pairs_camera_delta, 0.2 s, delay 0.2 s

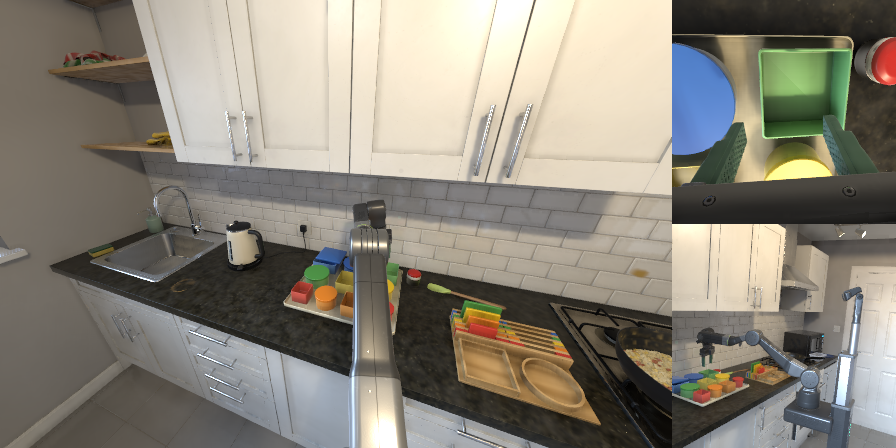R 200 140 1017, 14 89 43, 96 -2 -27, 66. Base. Camera 691, 0 -91 -40

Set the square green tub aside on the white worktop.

position x=+37 y=+6 z=+3 rotation rx=-1.0 ry=+1.7 rz=+9.5 | base forward=+0 left=+0 turn_left=+0.0
